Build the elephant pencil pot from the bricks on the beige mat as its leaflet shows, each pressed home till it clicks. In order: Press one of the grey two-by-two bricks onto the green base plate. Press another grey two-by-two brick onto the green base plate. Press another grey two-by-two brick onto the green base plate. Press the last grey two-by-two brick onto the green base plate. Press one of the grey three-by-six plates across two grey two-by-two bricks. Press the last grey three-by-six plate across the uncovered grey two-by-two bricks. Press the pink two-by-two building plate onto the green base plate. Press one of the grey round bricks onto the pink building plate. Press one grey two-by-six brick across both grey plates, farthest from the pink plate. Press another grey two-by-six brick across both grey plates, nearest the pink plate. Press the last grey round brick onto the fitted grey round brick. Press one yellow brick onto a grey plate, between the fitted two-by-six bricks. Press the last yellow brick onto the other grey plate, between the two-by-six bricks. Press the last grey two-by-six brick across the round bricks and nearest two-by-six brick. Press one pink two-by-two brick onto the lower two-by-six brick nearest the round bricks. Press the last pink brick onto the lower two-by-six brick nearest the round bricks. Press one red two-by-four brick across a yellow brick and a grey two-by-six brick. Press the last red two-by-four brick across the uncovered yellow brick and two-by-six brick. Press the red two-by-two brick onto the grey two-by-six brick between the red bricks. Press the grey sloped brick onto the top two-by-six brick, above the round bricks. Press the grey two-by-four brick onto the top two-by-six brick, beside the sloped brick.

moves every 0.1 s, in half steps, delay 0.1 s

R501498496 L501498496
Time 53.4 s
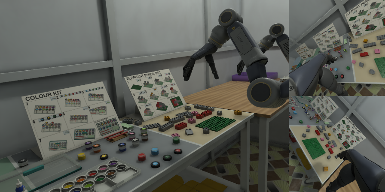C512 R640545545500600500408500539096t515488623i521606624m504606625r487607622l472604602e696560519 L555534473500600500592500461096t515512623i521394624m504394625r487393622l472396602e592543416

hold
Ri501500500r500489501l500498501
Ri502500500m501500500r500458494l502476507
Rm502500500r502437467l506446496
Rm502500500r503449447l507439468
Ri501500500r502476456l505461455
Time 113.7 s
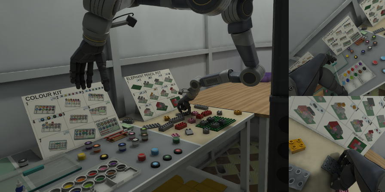C512 R553607580500600500450500587023t516521607i517573607m506544574r490540566l479539560e623541504 L462524406500600500566500425096t515512623i521394624m504394625r487393622l472396602e489452454

hold
Rt501504500i500496501
Rt501505500
Ri501496501
Rt500500499i500499500
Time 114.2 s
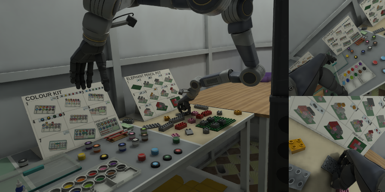C512 R553606580500600500450500587020t517522607i517572607m506544574r490540566l479539560e623541504 L462524406500600500566500425096t515512623i521394624m504394625r487393622l472396602e489452454

Rt500503499i500497499m500500499r500500499l500500499
Rt500505498i500494498m500500497r500500497l501500497
Rt501507498i501494498
R502496498i501493498m500500497r500500497
R502488498t501507498m500500497r500500497l501500497
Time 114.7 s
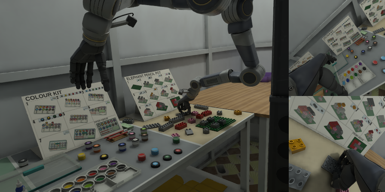C512 R553607580500600500450500587019t516523606i517570607m506544571r490540563l479539557e623541504 L462524406500600500566500425096t515512623i521394624m504394625r487393622l472396602e489452454

R503466495m500500497
R509444487m500500497r500500497e533490509
R521442459502496500500m500500497r500500497l500500498e571474514
R535452428500492500500e593458507
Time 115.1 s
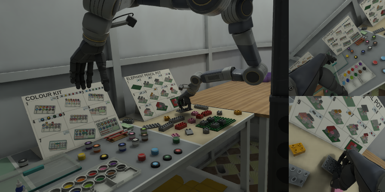C512 R554598578500600500450499587019t517523607i517571607m506544568r490540560l480539554e626540505 L462524406500600500566500425096t515512623i521394624m504394625r487393622l472396602e489452454

R543470409498490500500i501493498m500500497r500501497l500501498e593450492
R545484401498488500500e585448483
R545492399498488500500e577446475
R545494399498488500500t500507498i501492497m500501498r499501499l500501499e568444469
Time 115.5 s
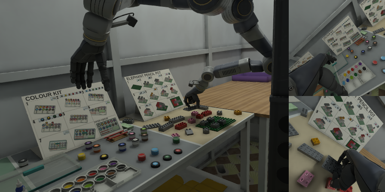C512 R563592558500600501443499582019t517523607i517570608m506544564r490541557l479540552e647530503 L463524406500600500566500425096t515512623i521394624m504394625r487393622l472396602e489452454

R543494399498486500500e561444461
R545496401500486500500e552444455
R543504409500488500500r500502499l500501499
R537514420498490500500
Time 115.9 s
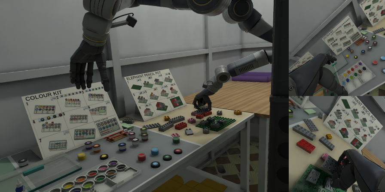C512 R573591536500600501436499577019t517523607i517570608m506545563r490542557l479541551e660518494 L462524406500600500566500425096t515512623i521394624m504394625r487393622l472396602e489452454

R523526448
R511536476
R504526493
hold
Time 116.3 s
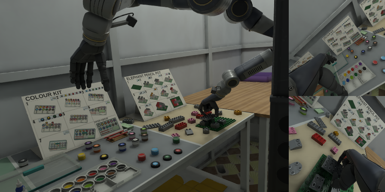C512 R577597527500600500433500575019t517523607i517570608m506545563r490543556l478542550e662513485 L462524406500600500566500425096t515512623i521394624m504394625r487393622l472396602e489452454

R502500500
hold
hold
hold
